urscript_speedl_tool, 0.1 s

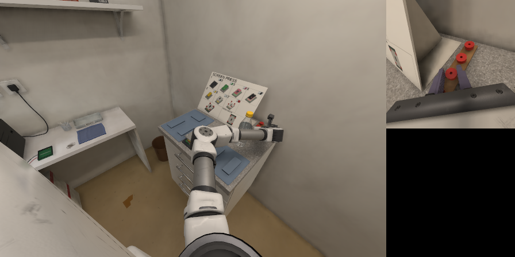R 397 527 627, 8 55 83, 100 0 -10, 29. Base. Camera 557, 0 64 77, 100 0 0

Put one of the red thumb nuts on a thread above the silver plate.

speedl(in_tool([0.000, 0.000, 0.000, 0.00, 0.00, 0.00]), a=5)
rq_move(207)
set_base([0.000, 0.000, 0.00])
